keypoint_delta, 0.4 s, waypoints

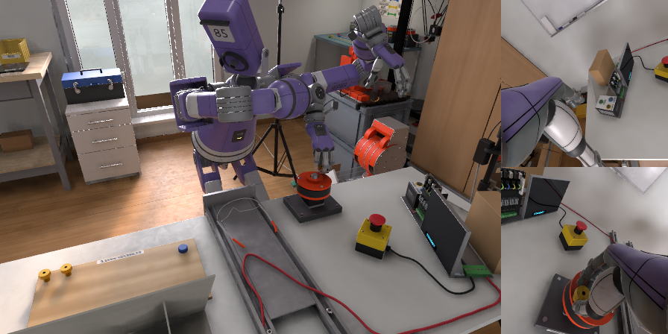R 220 554 956, 0 100 0, 18 0 -98, 23, tips 15 27 125, 24 65 125, 6 65 125, -11 43 56. L 427 354 1104, 0 100 0, -69 0 72, 96, tips 15 12 123, 21 -106 124, 4 -106 125, -13 -107 122. Base. Camera 688, -1 50 87, 100 1 0

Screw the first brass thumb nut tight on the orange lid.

R500501499462500479536500525t500499500i500503500m500504500r500500501 L499500499501500501501500501 B500500500
